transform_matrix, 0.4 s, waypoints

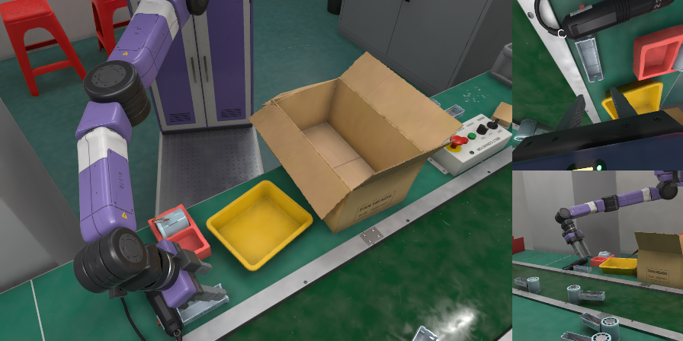R 954 15 99, -21 48 -85, -92 -40 0, 52. Camera 1284 59 802, -65 9 -75, 13 99 0
matrix: 0.341 -0.917 -0.207 0.954 -0.784 -0.399 0.476 0.015 -0.519 0.000 -0.855 0.099; gripper: 0.052

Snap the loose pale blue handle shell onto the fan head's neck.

matrix: 0.341 -0.917 -0.207 0.954 -0.784 -0.399 0.476 0.015 -0.519 0.000 -0.855 0.086; gripper: 0.047
